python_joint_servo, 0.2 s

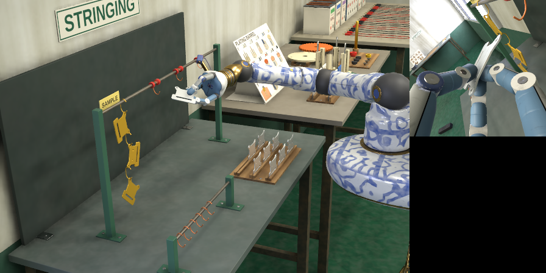R joints 49 102 103 100 138 -31 -77, 605 230 324, 26 96 -5, 35 -14 -93, 0, tips 0 -9 146, 6 5 145, -5 5 145. Torso joints 510. Base. Camera -136 1674 855, 40 -83 -38, -91 -42 -4
arm.servo_j([0.848, 1.774, 1.800, 1.746, 2.416, -0.544, -1.341])
arm.gripper.move(0.000)
arm.move_thumb(0.000, -0.009, 0.146)
arm.move_index(0.006, 0.005, 0.145)
arm.move_middle(-0.005, 0.005, 0.145)
torso.move(0.510)
base.move(0.000, 0.000, 0.000)

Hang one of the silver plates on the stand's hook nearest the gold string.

arm.servo_j([0.767, 1.980, 1.867, 1.771, 2.363, -0.444, -1.522])
arm.move_thumb(0.000, 0.005, 0.139)
arm.move_index(-0.007, -0.004, 0.136)
arm.move_middle(0.008, -0.005, 0.136)
